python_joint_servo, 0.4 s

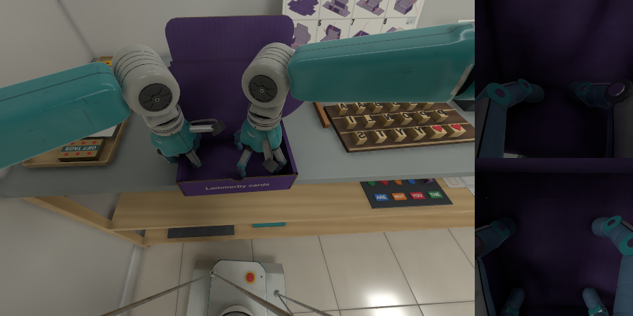R joints 52 11 -78 67 55 -72 17, 401 -33 815, 0 0 -100, 61 79 1, 94, tips 0 -54 123, 54 0 123, 0 53 123, -54 0 123. L joints 26 21 -51 91 27 -87 106, 389 138 826, 12 2 -99, -62 -78 -9, 18, tips 0 27 121, 22 0 120, 0 -5 127, -5 0 125. Torso joints 602. Base. Head 3 56. Camera 145 3 1185, 57 2 -82, 4 -100 0
right.servo_j([0.906, 0.193, -1.364, 1.170, 0.964, -1.254, 0.289])
right.gripper.move(0.094)
right.move_thumb(0.000, -0.054, 0.123)
right.move_index(0.054, 0.000, 0.123)
right.move_middle(0.000, 0.053, 0.123)
right.move_ring(-0.054, 0.000, 0.123)
left.servo_j([0.462, 0.363, -0.893, 1.581, 0.476, -1.521, 1.854])
left.gripper.move(0.018)
left.move_thumb(0.000, 0.027, 0.121)
left.move_index(0.022, 0.000, 0.120)
left.move_middle(0.000, -0.005, 0.127)
left.move_ring(-0.005, 0.000, 0.125)
torso.move(0.602)
base.move(0.000, 0.000, 0.000)
head.move(0.044, 0.970)

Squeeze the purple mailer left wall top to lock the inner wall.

right.servo_j([0.896, 0.181, -1.370, 1.136, 0.962, -1.236, 0.276])
right.gripper.move(0.095)
right.move_thumb(0.000, -0.053, 0.123)
right.move_index(0.043, 0.000, 0.124)
right.move_middle(0.000, 0.054, 0.123)
right.move_ring(-0.043, 0.000, 0.124)
left.servo_j([0.464, 0.356, -0.893, 1.566, 0.479, -1.512, 1.852])
left.gripper.move(0.020)
left.move_thumb(0.000, 0.028, 0.122)
left.move_index(0.025, 0.000, 0.122)
left.move_middle(0.000, -0.011, 0.124)
left.move_ring(-0.012, 0.000, 0.122)
